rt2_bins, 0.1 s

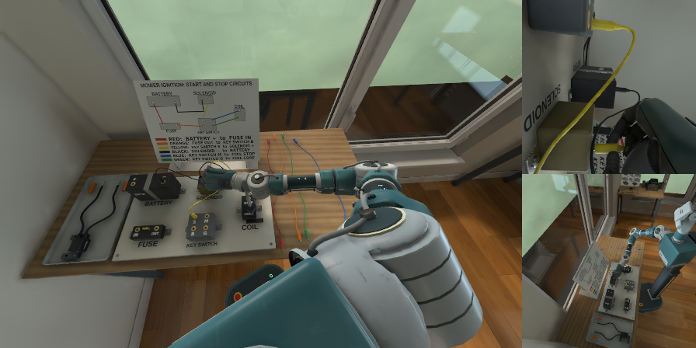R 513 -34 91, 87 12 -47, 3 95 30, 0, tips 14 39 103, 19 56 108, 7 45 63, -10 43 56, -22 42 51. Base. Head -29 57. Camera 111 -37 646, 47 -26 -84, -48 -88 0

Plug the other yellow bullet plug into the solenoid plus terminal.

0 129 127 128 128 128 128 255 128 128 128 128 128 128 128 128 128 128 128 128 128 128 128 128 128 128 128 128
